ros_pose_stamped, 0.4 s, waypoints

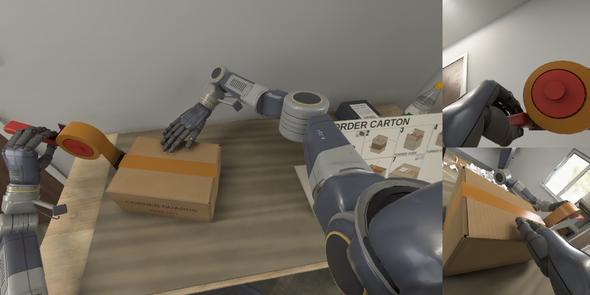R 565 -87 108, -9 23 -97, -41 88 25, 30, tips 56 104 74, 27 144 97, 7 154 101, -18 145 97, -39 123 85. L 618 286 227, 91 -42 -6, -3 7 -100, 16, tips 6 -23 124, 21 -52 123, 5 -57 123, -13 -62 120, -27 -65 110. Base. Head -20 50. Camera 106 -25 625, 60 -22 -77, -34 -94 0
right_pose: {position: {x: 0.5648, y: -0.0866, z: 0.1077}, orientation: {x: 0.214, y: -0.969, z: -0.124, w: 0.021}}
right_gripper: {position: 0.0300}
right_thumb: {thumb_x: 0.0560, thumb_y: 0.1038, thumb_z: 0.0745}
right_index: {index_x: 0.0265, index_y: 0.1441, index_z: 0.0965}
right_middle: {middle_x: 0.0070, middle_y: 0.1536, middle_z: 0.1015}
right_ring: {ring_x: -0.0177, ring_y: 0.1452, ring_z: 0.0973}
right_little: {little_x: -0.0394, little_y: 0.1229, little_z: 0.0850}
left_pose: {position: {x: 0.6177, y: 0.2864, z: 0.2272}, orientation: {x: -0.379, y: 0.621, z: -0.569, w: 0.384}}
left_gripper: {position: 0.0160}
left_thumb: {thumb_x: 0.0062, thumb_y: -0.0235, thumb_z: 0.1243}
left_index: {index_x: 0.0206, index_y: -0.0523, index_z: 0.1228}
left_middle: {middle_x: 0.0046, middle_y: -0.0568, middle_z: 0.1232}
left_ring: {ring_x: -0.0126, ring_y: -0.0616, ring_z: 0.1203}
left_little: {little_x: -0.0269, little_y: -0.0645, little_z: 0.1104}
base: {forward: 0.0000, left: 0.0000, turn_left: 0.000}
head: {pan: -0.350, tilt: 0.872}

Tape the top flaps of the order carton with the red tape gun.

right_pose: {position: {x: 0.5654, y: -0.0873, z: 0.0979}, orientation: {x: 0.211, y: -0.973, z: -0.094, w: 0.021}}
right_gripper: {position: 0.0154}
right_thumb: {thumb_x: 0.0560, thumb_y: 0.1038, thumb_z: 0.0744}
right_index: {index_x: 0.0266, index_y: 0.1443, index_z: 0.0953}
right_middle: {middle_x: 0.0012, middle_y: 0.1346, middle_z: 0.1195}
right_ring: {ring_x: -0.0180, ring_y: 0.1453, ring_z: 0.0975}
right_little: {little_x: -0.0393, little_y: 0.1228, little_z: 0.0851}
left_pose: {position: {x: 0.6171, y: 0.2816, z: 0.2119}, orientation: {x: -0.389, y: 0.614, z: -0.576, w: 0.374}}
left_gripper: {position: 0.0012}
left_thumb: {thumb_x: 0.0294, thumb_y: -0.0756, thumb_z: 0.0973}
left_index: {index_x: 0.0206, index_y: -0.0513, index_z: 0.1228}
left_middle: {middle_x: 0.0051, middle_y: -0.0456, middle_z: 0.1178}
left_ring: {ring_x: -0.0117, ring_y: -0.0496, ring_z: 0.1145}
left_little: {little_x: -0.0317, little_y: -0.0560, little_z: 0.1084}
base: {forward: 0.0000, left: -0.0001, turn_left: 0.000}
head: {pan: -0.352, tilt: 0.872}
